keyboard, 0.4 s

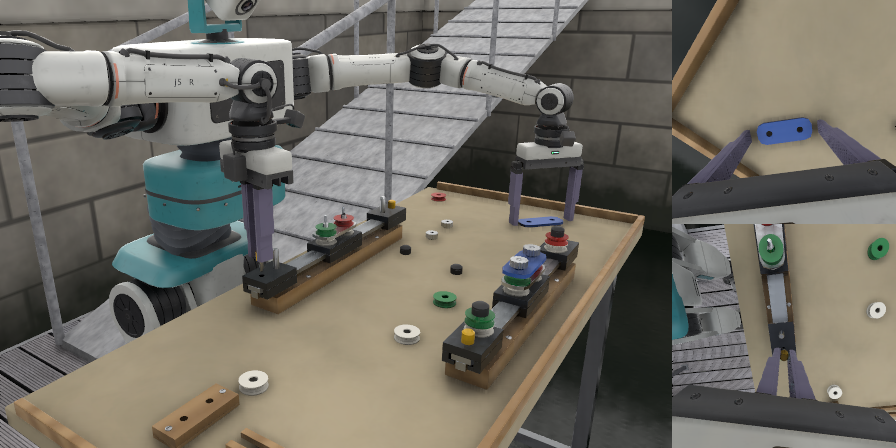R -122 358 857, 0 100 0, 64 0 -77, 15. L 452 448 1249, 0 100 0, -98 0 -19, 122. Base. Camera 463, 0 34 94, 100 1 0

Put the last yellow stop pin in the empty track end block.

R> a1 f14 x15 L> f3
